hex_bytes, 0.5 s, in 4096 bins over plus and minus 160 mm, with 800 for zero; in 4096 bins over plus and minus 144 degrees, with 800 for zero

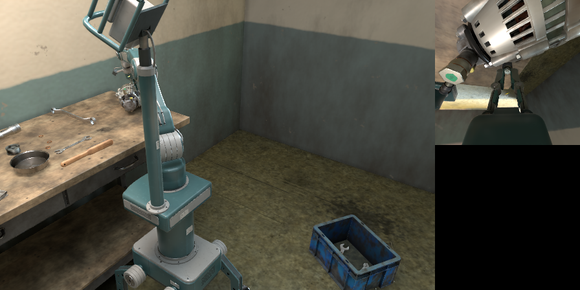R -433 712 1872, 19 98 5, 21 -8 97, 9. Base. Camera 1748, 1 49 87, 100 -1 0

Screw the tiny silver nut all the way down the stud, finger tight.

8047F67F880080088DA74800800800
